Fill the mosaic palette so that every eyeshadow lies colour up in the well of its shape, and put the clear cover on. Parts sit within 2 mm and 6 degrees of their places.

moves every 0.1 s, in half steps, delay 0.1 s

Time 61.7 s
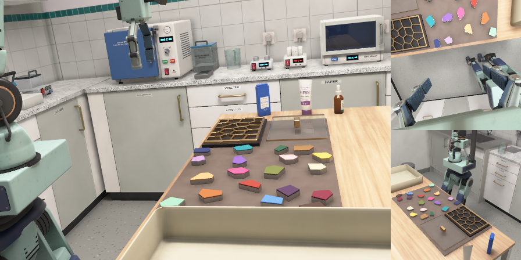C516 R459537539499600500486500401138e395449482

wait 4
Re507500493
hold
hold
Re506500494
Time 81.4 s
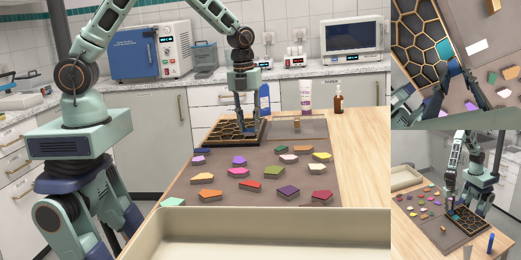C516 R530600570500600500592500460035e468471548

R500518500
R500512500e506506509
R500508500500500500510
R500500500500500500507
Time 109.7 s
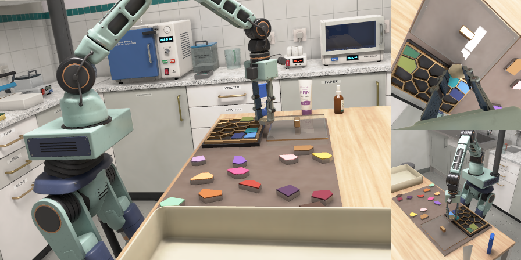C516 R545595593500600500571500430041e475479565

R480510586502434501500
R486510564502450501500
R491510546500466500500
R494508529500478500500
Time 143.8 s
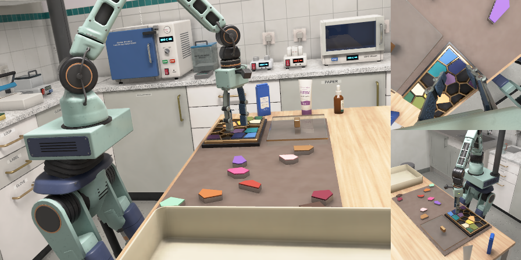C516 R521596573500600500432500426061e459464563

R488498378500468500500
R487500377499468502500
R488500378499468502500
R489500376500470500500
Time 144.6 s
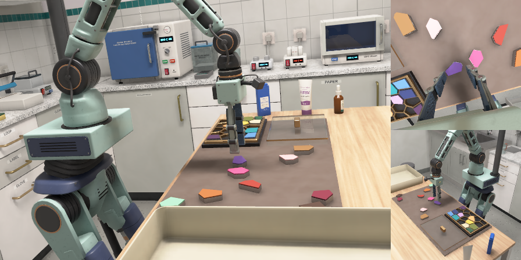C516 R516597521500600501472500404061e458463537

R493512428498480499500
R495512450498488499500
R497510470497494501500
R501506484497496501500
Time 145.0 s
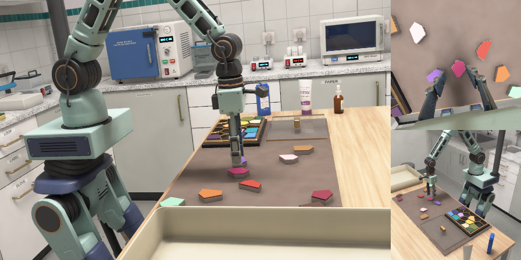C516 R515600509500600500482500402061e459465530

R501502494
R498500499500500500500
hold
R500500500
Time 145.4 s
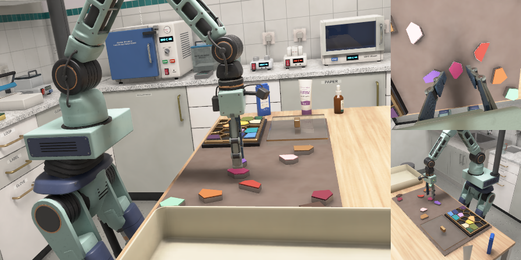C516 R515600508499600500483500401061e459465530

R502502501
R502514501
R499524502500502500500
R499526502
R500520500
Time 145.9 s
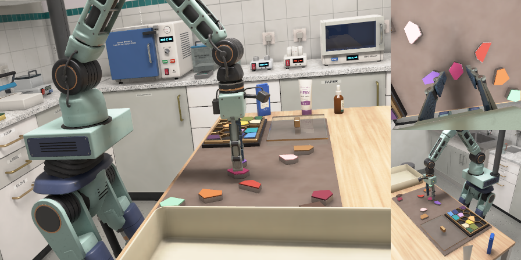C516 R515603508499600500482500402060e461467529

R500514500
R500508500500500500479
hold
hold
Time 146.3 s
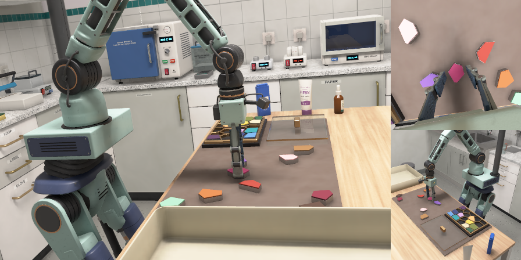C516 R515606508499600500482500402055e462468529

hold
hold
R500480500
R499462502500498500500
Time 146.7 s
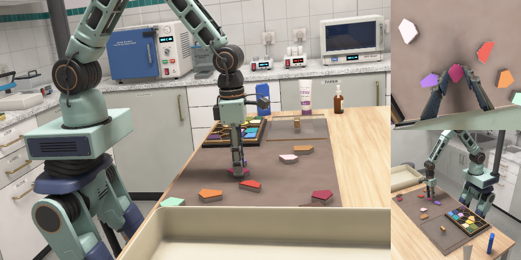C516 R515606508499600500482500402042e461467529

R499454513500490500500
R500458531500482500500
R499468556500466500500
R498480579500450500500
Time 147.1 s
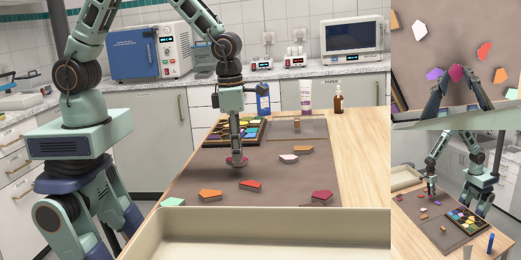C516 R515596513500600500492500400042e456463533

R500490596500438500500
R500494610500430500500
R500498615500426500500
R498500614500426500500
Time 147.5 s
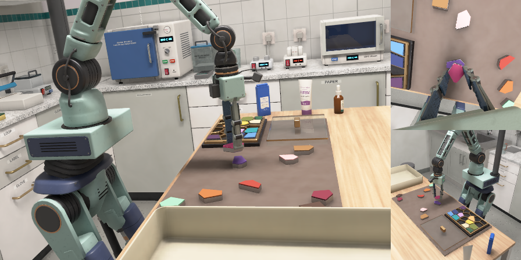C516 R514594534500600500540499408042e453460539

R498500614502426501500
R500500615502426501500
R500500615500426500500
R498500614500428500500
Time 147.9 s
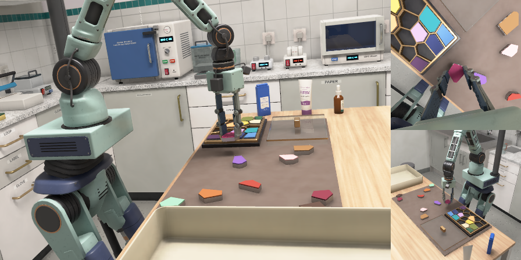C516 R514594559500600500583500444042e455461545

R497502616502426501500
R499504612502428501500
R500508603502434501500
R499510589500444500500
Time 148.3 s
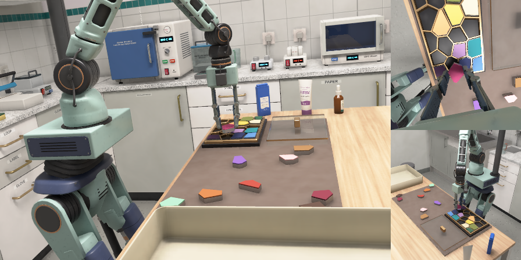C516 R514595584500600500600500495042e461464551

R499510567501456498500
R499510547503470499500
R499508528503482499500
R501506514500492500500
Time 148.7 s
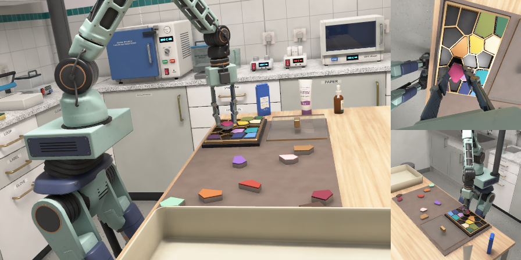C516 R514597597500600500597500525042e465468554

R500502507500496500500
hold
hold
hold
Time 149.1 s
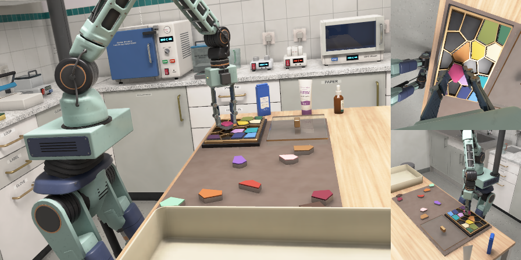C516 R514598598500600500596500528042e465468555

hold
R501510498500502500500
R501520498
R501522498
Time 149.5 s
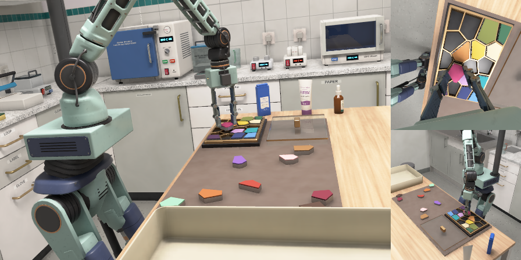C516 R514600598500600500596500527042e466469555

R500518500
R500512500
R500506500500500500508
hold
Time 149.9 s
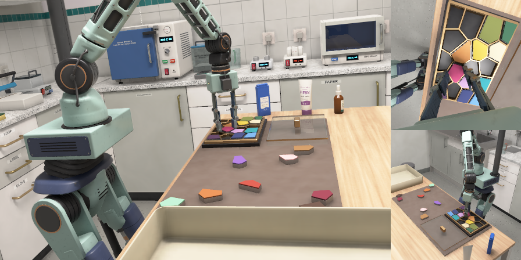C516 R514602598500600500596500527044e468470556

hold
hold
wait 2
R500488500
R499476497
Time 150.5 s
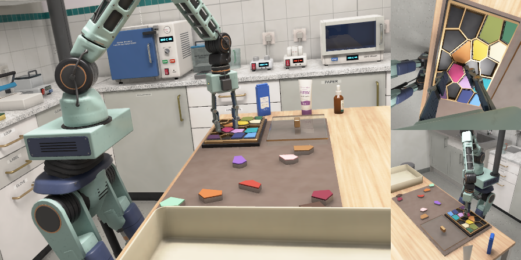C516 R514602598500600500596500527050e467470555

R497474486500506500500
R490478470500514500512
R482484445500526500500
R475488423500534500500
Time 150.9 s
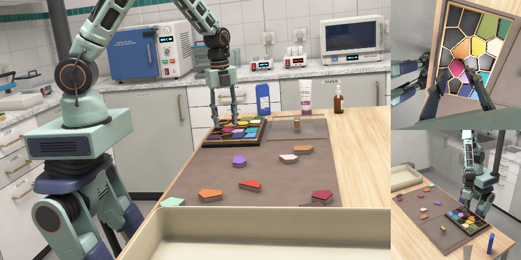C516 R512597593500600500598500520053e462465552

R468494400500544500500
R464496391500550500500
R463498385500552500500
R462500387500550500500
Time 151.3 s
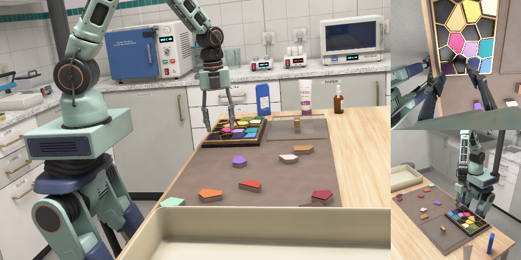C516 R505596572501600500599499486062e451459545

R463500385499552502500
R462500387499552502500
R462500387499550502500
R463500385499550502500
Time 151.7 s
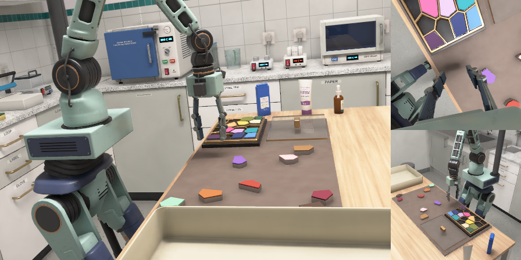C516 R497596547501600501586500449062e443455539

R463500385499552502500
R463500385499552502500
R461500384497550501500
R461500384497550501500
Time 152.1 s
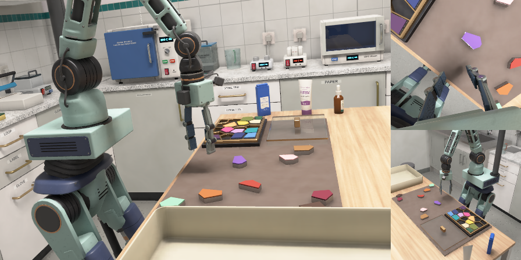C516 R489596523500600501561501421062e438454533

R462500387498552499500
R463500385500552500500
R462502387499550502500
R463504385499550502500
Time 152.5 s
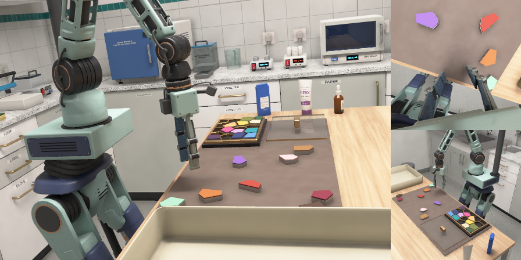C516 R481596498501600501527501404062e436455525

R467508397497546501500
R470512411497540501500
R479512435497530501500
R484512453497522501500
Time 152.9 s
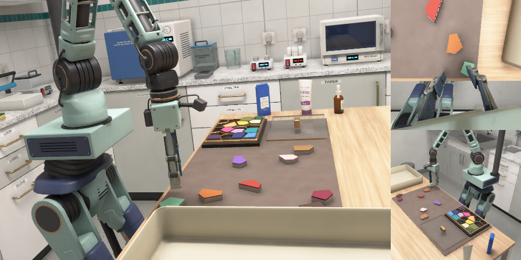C516 R474598477500600500494500400062e438459517

R491510473498512499500
R495506485498506499500
R499502494
hold
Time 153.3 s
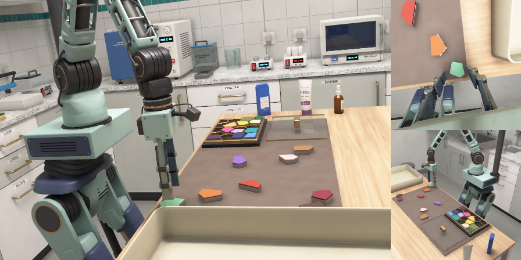C516 R472600472500600500485500401062e438460515

hold
hold
R498514503
R497526505
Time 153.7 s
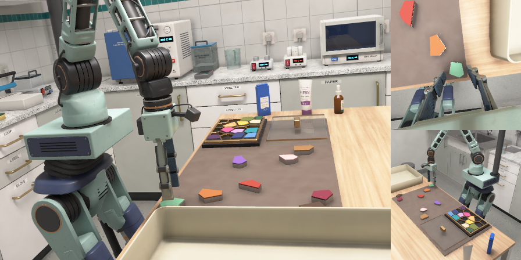C516 R472601472500600499486500401062e439460514

R499526502
R500520500
R500514500
R500508500500500500481
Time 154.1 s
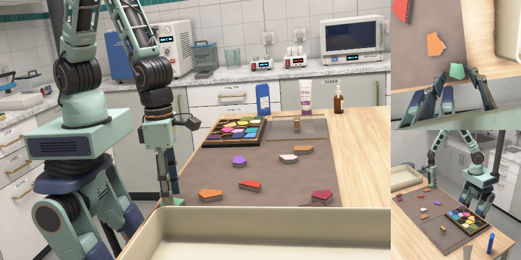C516 R472605472500600500486500401062e441462512

hold
hold
hold
hold
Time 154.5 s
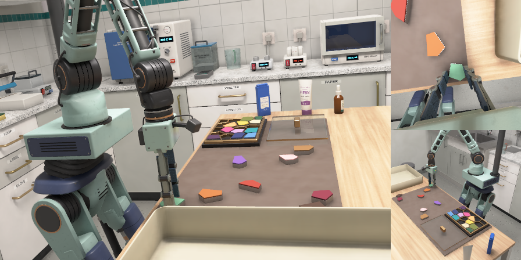C516 R472606472500600500486500401046e441462512

hold
R500498500500500500497
hold
R500500500
hold
R500498500
R500480500
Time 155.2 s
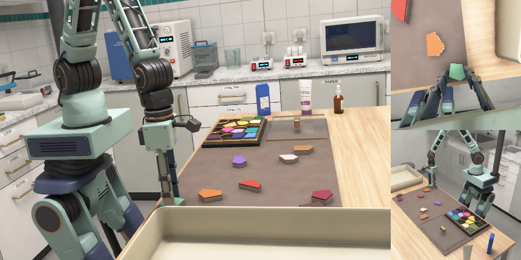C516 R472605472500600500486500401046e441462512

R501464503
R506456513500504500500
R514458527502508501500
R528468550502514501500
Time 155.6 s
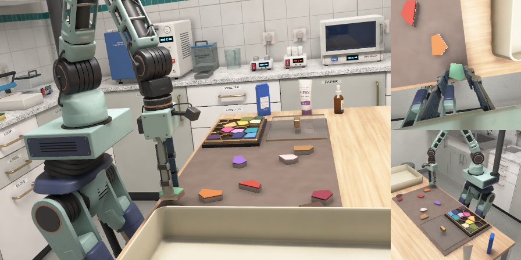C516 R473597475500600500483500401046e438458518

R538480572500520500500
R547490592500524500500
R553496601500526500500
R555498605503528499500
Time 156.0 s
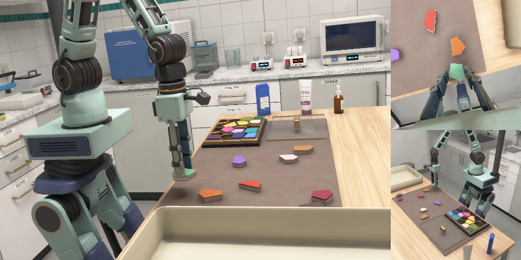C516 R482594493500600499466499406046e439456528

R556500607503530499500
R553500605503530499500
R554500606501530498500
R555500605501530498500
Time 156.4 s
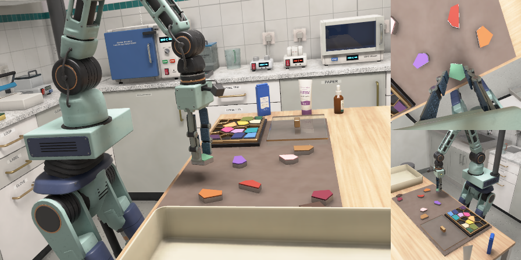C516 R494594516500600499446499416046e443455538

R555500605503530499500
R555502605503530499500
R554502606503530499500
R555500605501528498500
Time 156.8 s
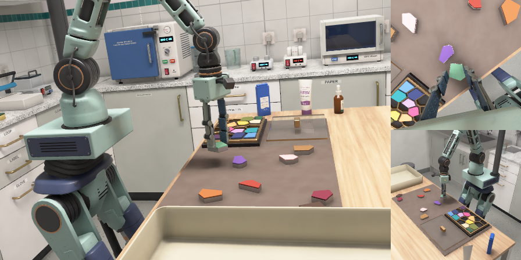C516 R506594539500600500429500430046e449457547

R554500604501528498500
R553500605503530499500
R555500605503530499500
R555500605501530498500
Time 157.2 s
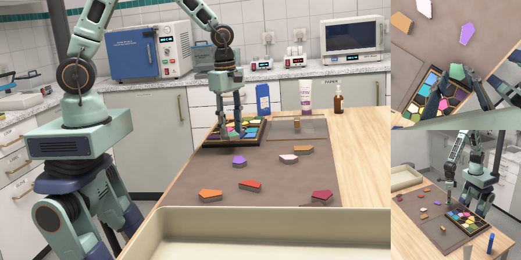C516 R518594562500600500415500447046e456462558

R553500605501530498500
R554500606501530498500
R554504604503528499500
R549508596503526499500
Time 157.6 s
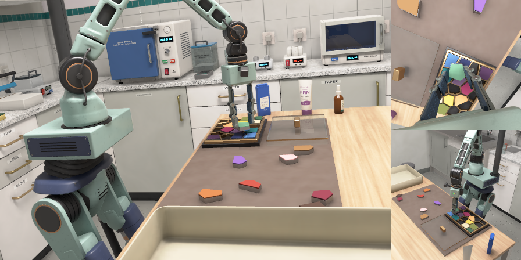C516 R530595585500600500406500467046e463469570

R542510580501522498500
R532510562501516498500
R521510541501512498500
R513508525501508498500
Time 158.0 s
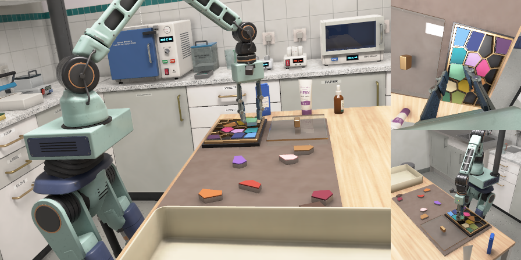C516 R537597599500600500402500480046e467476579

R506504513501504498500
R502502504
hold
hold
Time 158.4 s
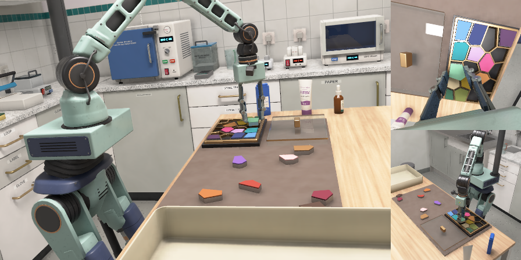C516 R538598600500600500402500481046e468477580

R500500500
R500502500
R500510500
R499520502
R501522503
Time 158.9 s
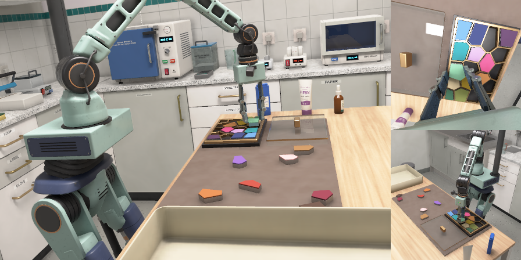C516 R538599600500600500402500481046e469478580

R502518501
R500512500
R500508500500500500507
hold
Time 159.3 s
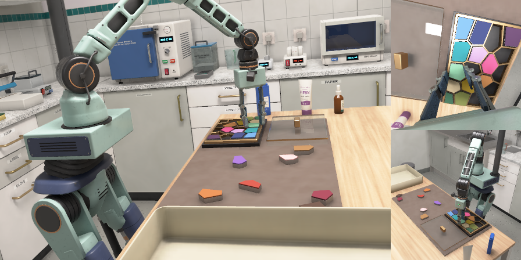C516 R538603601500600500402500481046e470480580

hold
R500498500
hold
hold
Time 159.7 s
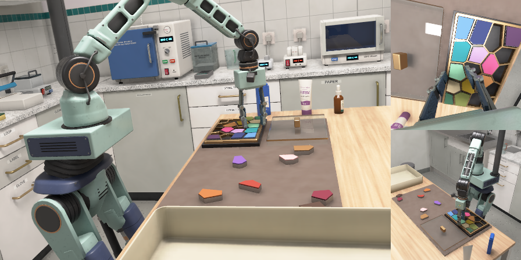C516 R538603601500600500402500481053e470480580

hold
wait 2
R500488500
R499478497
R502474485
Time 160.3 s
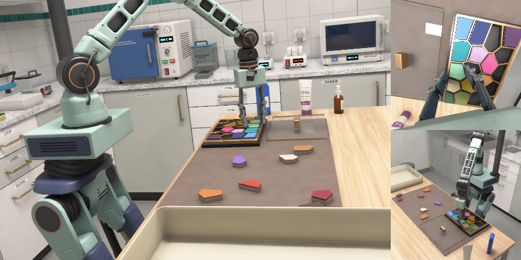C516 R538600600500600500402501481053e469479580

R506478468500498500503
R511484444500496500500
R513490421500494500500
R519494401500494500500
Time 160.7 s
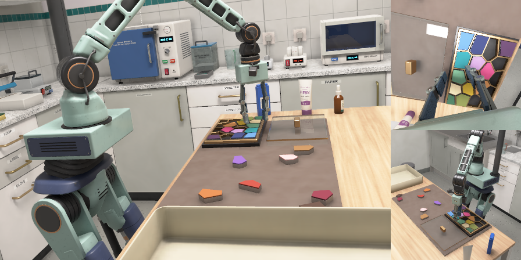C516 R540597589501600500402501479056e469476574

R520496388499494502500
R520500381499492502500
R520500381500492500500
R520500383500494500500
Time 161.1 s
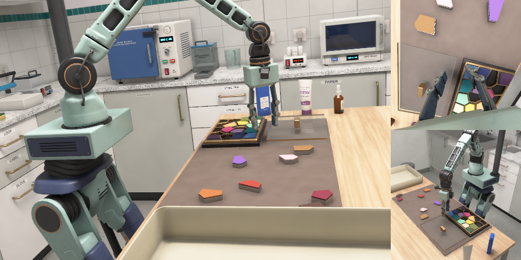C516 R544596564500600501404500473056e472475562

R520500383498494499500
R521504382498492499500
R519504385498492499500
R517508393499494502500
